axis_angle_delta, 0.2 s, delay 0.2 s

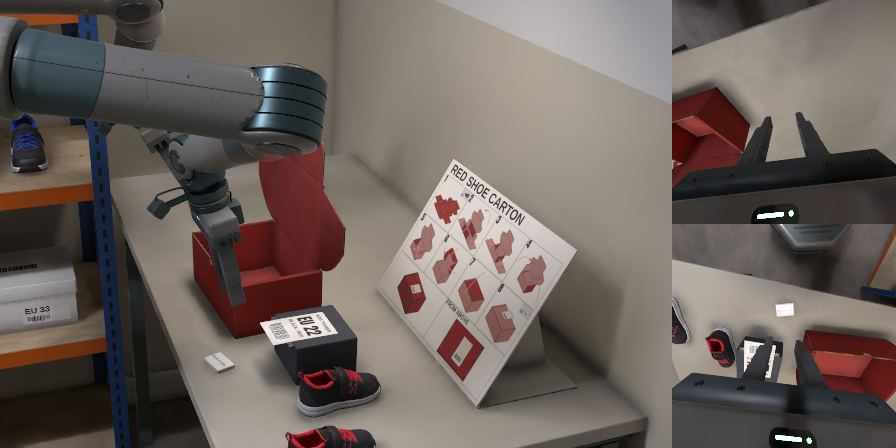R 520 -175 138, 20 -3 -98, 19 98 0, 40. L 667 289 135, 42 -20 -88, 35 94 -5, 44. Base. Camera -132 -1405 898, 52 75 -42, 83 -56 3

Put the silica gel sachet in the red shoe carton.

right position: -0.5 -0.1 0.3; rotation: 0.03 -1.00 0.09 0.2
left position: -0.5 -0.1 0.4; rotation: 0.21 -0.97 -0.13 0.2
base: -0.1 0.0 0.0
